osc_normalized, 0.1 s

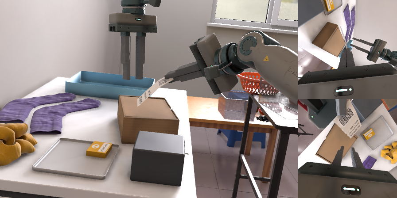R 566 -54 174, -9 11 -99, 78 63 0, 30. L 459 19 195, 66 -64 -40, 56 7 82, 0. Camera 463 954 374, 5 -97 -25, -99 -8 9

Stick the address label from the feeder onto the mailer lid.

[0.005, -0.017, 0.003, -0.004, -0.007, 0.112, 0.53, 0.043, -0.141, -0.009, -0.002, 0.002, 0.017, 1.00]
